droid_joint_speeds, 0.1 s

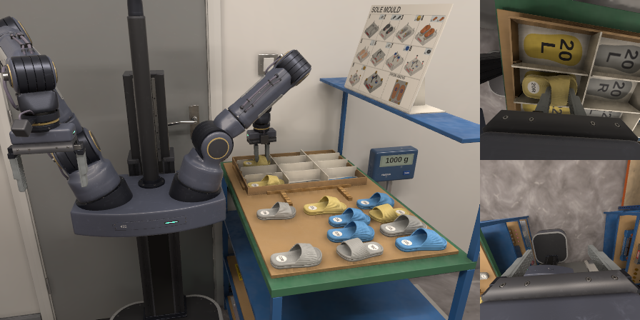R joints -11 12 9 94 -21 82 25, 411 -170 307, 0 0 -100, 0 -100 0, 110. L joints 101 31 -58 111 59 56 -6, -233 434 74, -1 3 -100, -6 100 3, 31. Torso joints 527. Base. Camera 1205 80 642, -92 17 -36, 18 98 0

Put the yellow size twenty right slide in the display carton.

[0.00, 0.00, 0.00, 0.00, 0.00, 0.00, 0.00, 0.00, 0.08, 0.17, 0.17, 0.02, 0.21, -0.12, -0.12, 0.73, 0.000, 0.000, 0.000, 0.00]
